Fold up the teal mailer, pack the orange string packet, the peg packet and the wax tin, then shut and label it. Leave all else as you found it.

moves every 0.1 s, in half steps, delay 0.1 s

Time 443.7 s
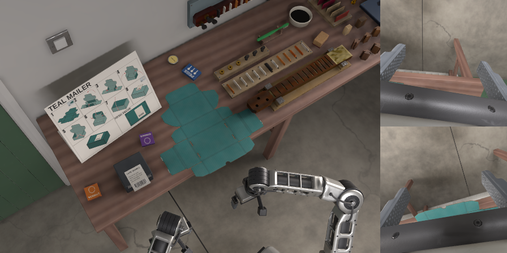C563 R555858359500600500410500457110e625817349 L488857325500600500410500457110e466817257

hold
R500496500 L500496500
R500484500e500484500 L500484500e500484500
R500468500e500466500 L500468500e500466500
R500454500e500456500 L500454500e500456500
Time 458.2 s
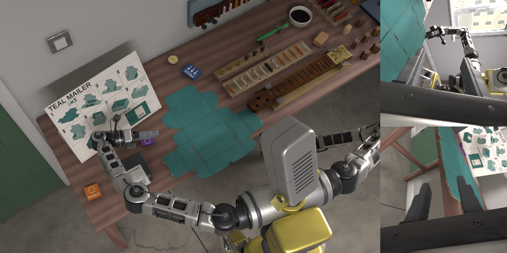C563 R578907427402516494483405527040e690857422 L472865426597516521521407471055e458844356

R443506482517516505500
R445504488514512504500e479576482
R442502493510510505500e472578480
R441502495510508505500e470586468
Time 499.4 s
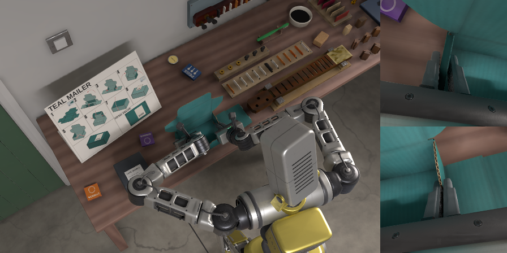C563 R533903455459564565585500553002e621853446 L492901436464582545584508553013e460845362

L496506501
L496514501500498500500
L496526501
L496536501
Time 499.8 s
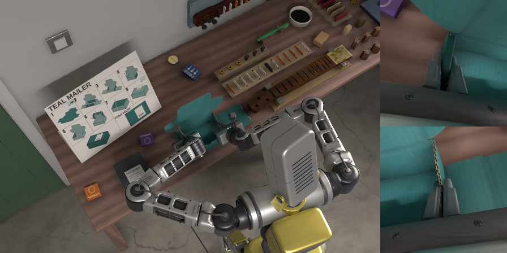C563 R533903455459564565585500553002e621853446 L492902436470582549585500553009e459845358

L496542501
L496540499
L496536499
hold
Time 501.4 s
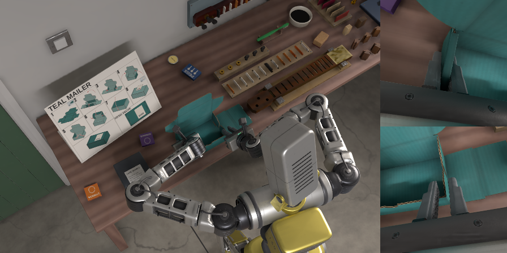C563 R541891443459564565584500554016e624849447 L493904436471583548585499553009e459847358

hold
R521484529482498502494 L498500501504500492500
R545466554463494504491 L496500499510500486500
R558454569456492507500e634468501 L497498499513500483500
R557456565454492508495 L497500499512500481500e489498457
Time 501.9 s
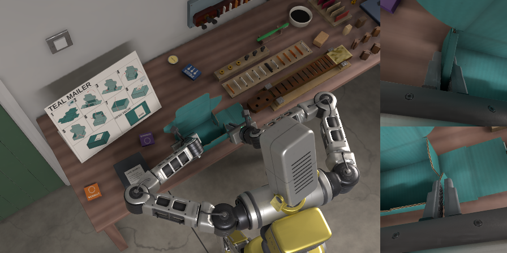C563 R545888449457571556583508555005e635847448 L492904435475583550584493553009e458847355

R555458565456494507500 L496500499512500481500
R557466565455494505500 L495500498512500481500
R561480565455494503500 L497500497512500481500
R562502563458494502500 L497500499512500481500
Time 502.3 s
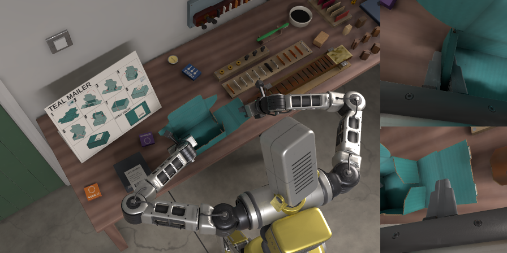C563 R557879462451582528580530553000e656843445 L492904435486581557582477552009e457847347

R544542542473496501500
R521574516
R486564490
R465532478
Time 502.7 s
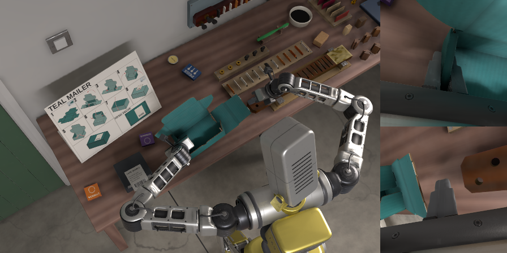C563 R567886472449586509578541547000e662848443 L491904435493579561580468550009e456847342

R470508481
R488502491
hold
hold
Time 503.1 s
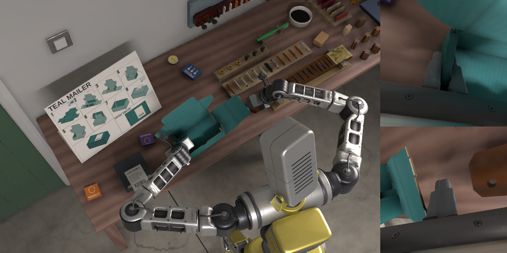C563 R562890469449586509578541547000e659849444 L491904435493579561580468550009e456847342

R487472492499500503500
R475448483496500506514
R467454480492500513500 L503500501491500512500
R467480480488500519517 L504500501485500524500
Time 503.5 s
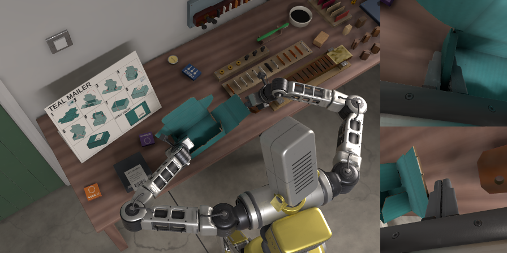C563 R559884467448585508577543547014e657848445 L491904435493579561580468550009e456847342

R473504484485500524500 L505500502486500522500
R478520486484500527517 L501500502492500513500
R481528488483500529500 L500500500496500508500
R478530486482500528504 L503500501498500505500
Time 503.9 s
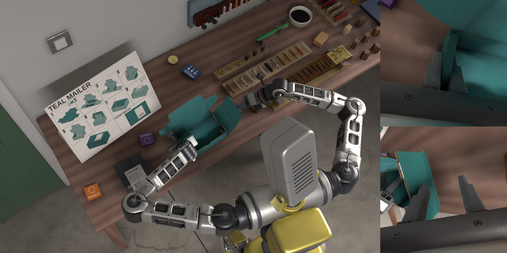C563 R554883464437577502570557543044e658853444 L492904435483582555583482553009e457847350

R465526478485500524500e497534492 L503500501496500508500
R449524469490500519500 L503500501496500508500
R446518466491500516500 L503500503496500508500
R451512470492500513500 L503502501494500508500
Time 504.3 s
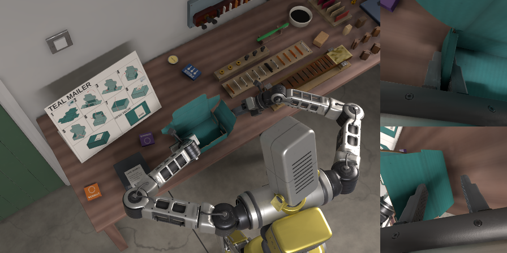C563 R546889459422562493557575535051e658860442 L492904435478582552584489553009e458846353

R460508476494500508500 L503500501493500511500
R466508480499500503500 L501500502494500513500
R467504480504500494500 L501500502495500510500
R464500477510498486500
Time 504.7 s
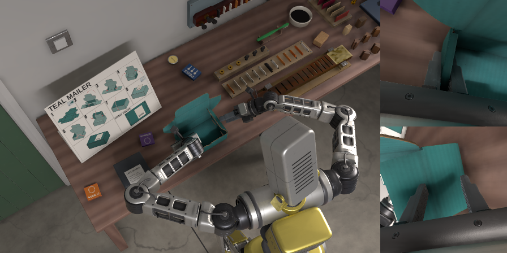C563 R538892454418557491552580531050e653864443 L492904435473583548585497553009e459846357

R470504481517500477497 L505500502
R483508495522502471500
R492508501523504469500
R491508503523504469500
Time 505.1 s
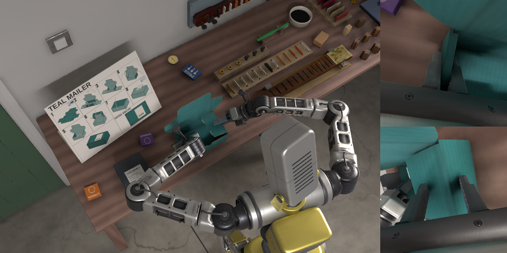C563 R532892451427569498563568539048e644858446 L492904435470583547585501553009e459846359

R491508503524504470500
R491508505524504472496
R491510510530504470500
R488512515536504468497
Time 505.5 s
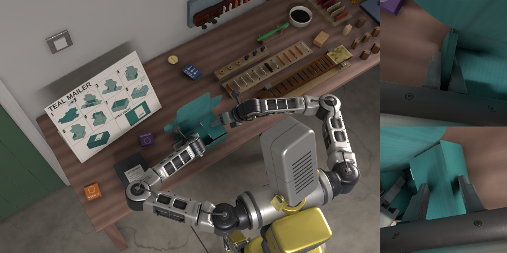C563 R531893452442581510575548545045e634851448 L492904435469583546584501554009e459846359

R489514517537504468500e428458494
R488516519538504470495
R488520527540504480500
R486526533538502489500
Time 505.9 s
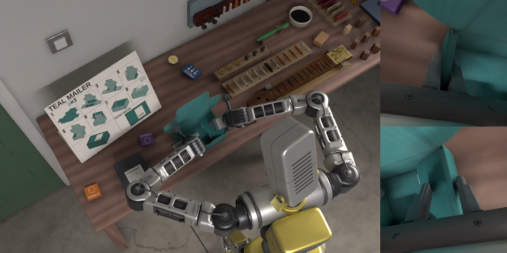C563 R529896454462587532584517552038e620843446 L492904435469584545583501555009e459847359

R493528528532500489500
R501526521524500483485
R511518513511502483500
R512516504499502485490
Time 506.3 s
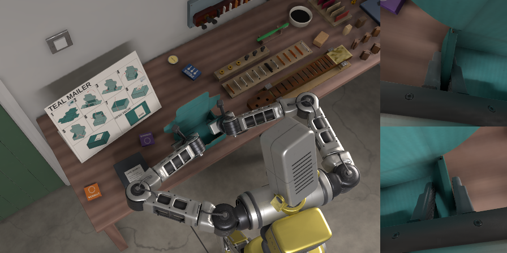C563 R528900460473579555585493552026e612842444 L492904435469584545583501555009e459846359

R517514507496502489490
R518514509499504490490
R514514510500504489490
R512514509499504490490
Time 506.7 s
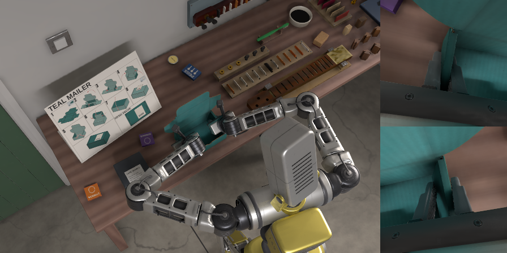C563 R529900459473580553584492553023e613842445 L492904436471584545584500554009e459847359

R509514507493504498500
R506516506489506506490
R506518506491504503491
R504520505497504497500
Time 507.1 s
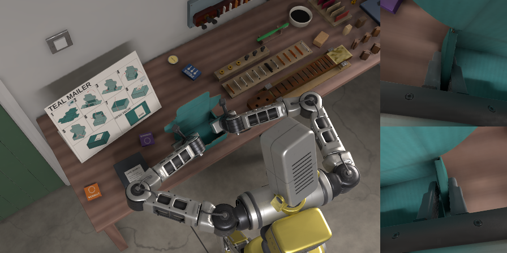C563 R529900460469581551584498554016e617843446 L492904436470584545584500554009e459847359

R504530505
R504540505
R504552505498502494496
R505560502
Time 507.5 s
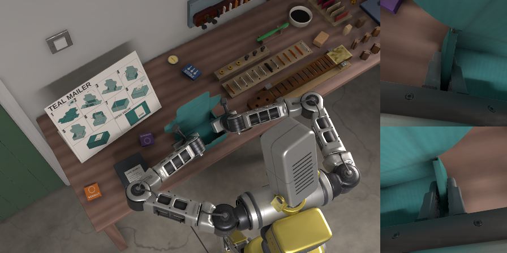C563 R530900460468581549585502553013e617844446 L492904435470584545584500555009e459846359

R503548501
R503542501499504496500
hold
hold
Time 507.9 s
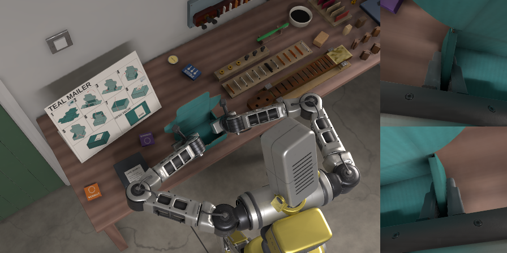C563 R530904460469582548585501553011e617846446 L492904435470584545584500555009e459847359

R503536503
hold
R501532502504504499516
R498510501508504493500
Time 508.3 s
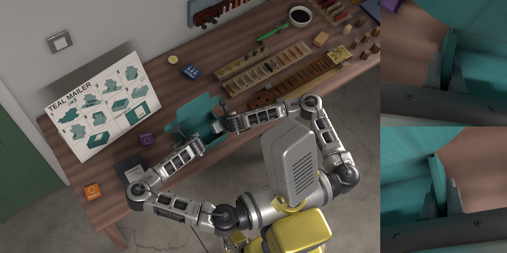C563 R530904460469583547585501553010e617846446 L492904435470584545584500555009e459847359

R494490500512504487504
R493482505517504488500
R501486508515502488490
R506492506
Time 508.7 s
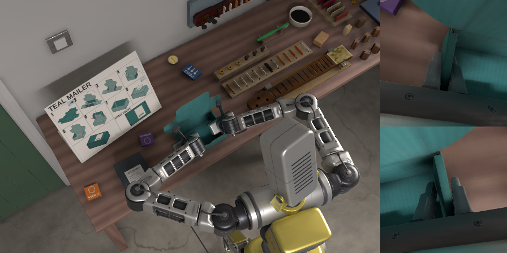C563 R530902460477582552585491552019e612844444 L492904436470583547584499554009e459847359

R506498504505502496500
R504500505
R501500504502502499500
R501500502497502510497
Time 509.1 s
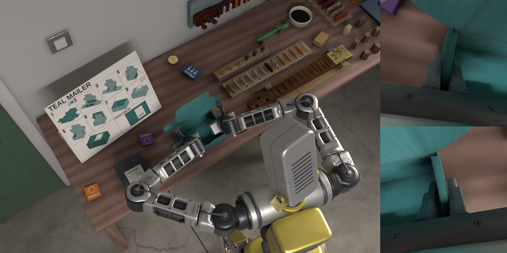C563 R530902460477582553585489552015e612843444 L492904436470583548584499554009e459847358

R499500503491502518494
R499500503492502513500
R499504503
R499510503e497500499
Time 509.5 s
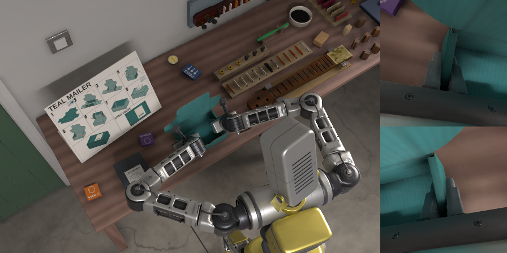C563 R530902460470582548585500553010e617845446 L492904436470583547584500554009e459847359

R501520502e493502498
R501530502
R501542502
R501540504
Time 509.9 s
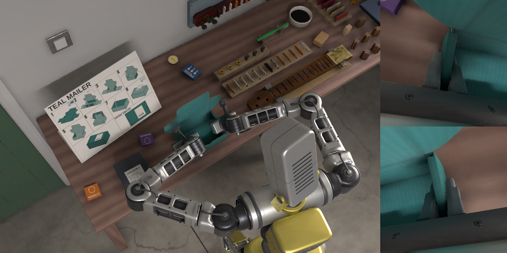C563 R530904460469582548585501553010e616845446 L492904435470584546584500555009e459846359

R503538503
hold
R503536503
hold
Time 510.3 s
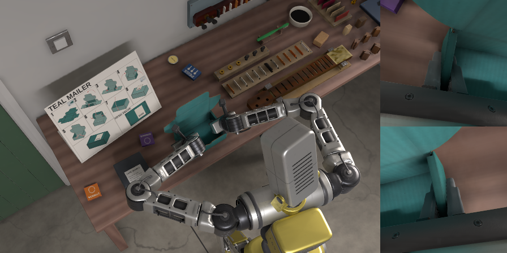C563 R530904460470583547585501553010e616845446 L492904435470584545583500555009e459846359

hold
R503506503504504501510 L501488508507506502511
R504478501 L499474509507508502500
R512444487502502499500 L506452487500504500500
R522422467494502496500 L520430466492502496500
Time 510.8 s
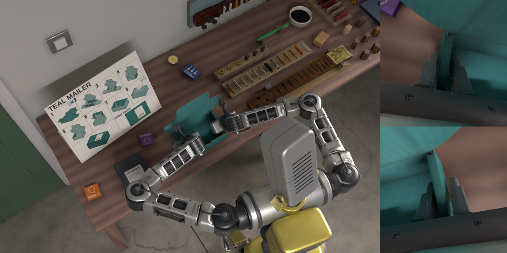C563 R530903460471584546585500553020e616844446 L492902436471583547585500553020e459846358

R529418456489502493500e509470501 L526422455487502494500e498458488
R527426457489500493500e513452500 L525428457487500492500e499458490
R519454474492500494500 L518456472492500494500
L507484489
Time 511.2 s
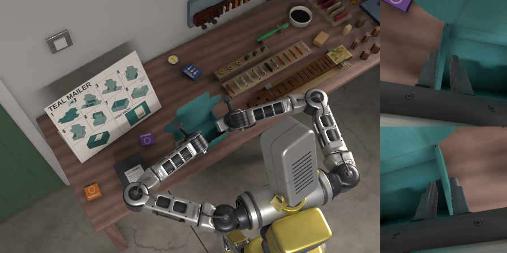C563 R535887451474587541585500552020e619836446 L497887428475587542585500552020e458838356

R500502500 L499500498497500499500
hold
hold
R532472506 L499464503
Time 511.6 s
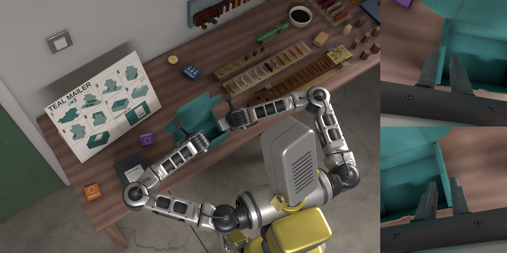C563 R536885450476588540585500552020e619834446 L498885427476588540585500552020e458837355

R564446513 L497426503
R583432518 L498404501
R580434516 L496406501
R577434515 L496408501
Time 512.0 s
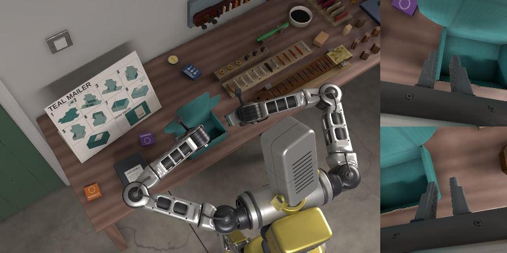C563 R547876453475588540585500552020e631829447 L497872427476588540585500552020e459833355

R579434514 L496408501e511458507
R580434516 L496406501
R580434516 L496406501
R580434516 L496408501
